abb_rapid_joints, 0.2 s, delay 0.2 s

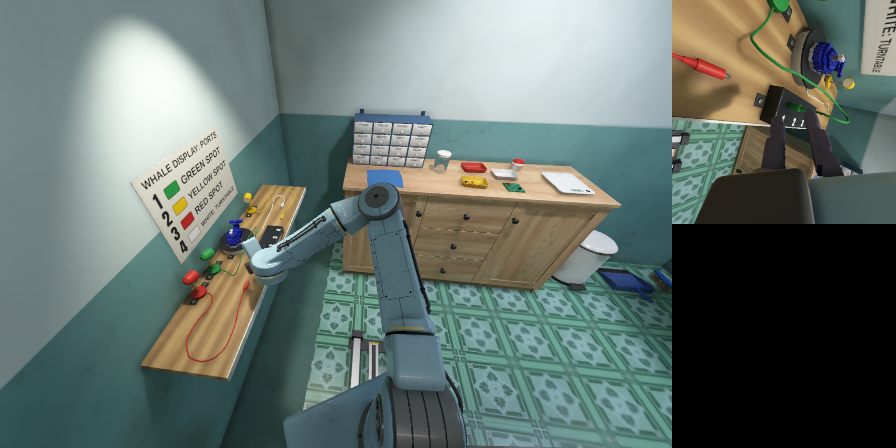R joints 24 69 68 118 -161 70 -8, 622 205 96, 77 23 -60, 56 22 80, 21. Torso joints 515. Base. Head -21 40. Camera 19 154 712, 71 -28 -64, -37 -93 0
MoveAbsJ [24.3,69.1,68.5,118.4,-161.0,69.6,-8.2], vmax, fine, tool0;
g_MoveTo 21.3;
Set_torso [515.1];
Set_base [0.0,0.0,0.0];
Set_head [-21.4,40.2];

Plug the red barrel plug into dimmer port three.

MoveAbsJ [14.1,62.6,59.7,119.0,-161.2,79.6,-16.3], vmax, fine, tool0;
Set_base [-0.1,0.1,0.0];
